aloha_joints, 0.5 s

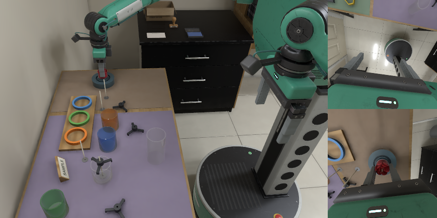R joints 86 26 -99 65 -89 78 -140, 735 -186 913, 1 0 -100, 0 -100 0, 39. L joints 112 91 -80 137 -66 111 -129, 314 398 1167, 0 0 -100, 0 -100 0, 110. Torso joints 667. Camera 601 789 1549, -10 -74 -66, -99 10 4
[1.959, 1.588, -1.403, 2.396, -1.148, 1.941, -2.254, 1.00, 1.501, 0.446, -1.734, 1.139, -1.554, 1.358, -2.446, 0.36, 0.667]

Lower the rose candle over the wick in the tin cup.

[1.959, 1.588, -1.403, 2.396, -1.148, 1.941, -2.254, 1.00, 1.489, 0.442, -1.737, 1.131, -1.560, 1.346, -2.449, 0.34, 0.667]
